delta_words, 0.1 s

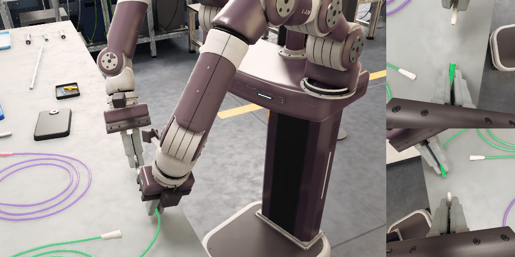R -146 492 664, 18 84 -51, -94 -1 -34, 8. L -100 538 569, -32 91 27, 90 20 39, 9. Base. Camera 570, -2 53 85, 100 4 0

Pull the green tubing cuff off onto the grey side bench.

R left 26 up 11 away 45 cw 6 close 8 L left 2 down 11 tipnear 1 tipright 8 close 9 B500500500
